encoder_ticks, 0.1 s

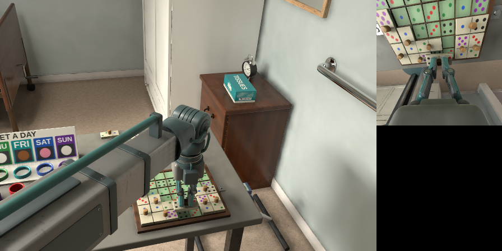R joints 76 86 70 75 0 -86 -42, 202 -584 864, 0 0 -100, -55 -84 0, 11. Torso joints 645. Base. Camera -230 -140 1485, 59 -60 -54, -69 -72 4
2907,3026,70,75,2051,1069,1567,11,645,0,0,2048

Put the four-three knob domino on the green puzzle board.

2917,3018,74,79,2050,1077,1508,7,645,0,0,2048
